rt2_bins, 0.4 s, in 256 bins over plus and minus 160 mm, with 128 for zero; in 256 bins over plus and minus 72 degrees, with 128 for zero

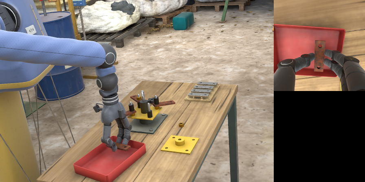R 607 -494 59, 0 0 -100, 46 89 0, 24, tips 0 -24 176, 15 23 177, -15 23 177. Base. Camera 975 -1810 816, -18 91 -37, 98 15 -12

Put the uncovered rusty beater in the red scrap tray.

0 128 128 105 128 128 128 239 128 128 128 128 128 128 128 128 128 128 128 128
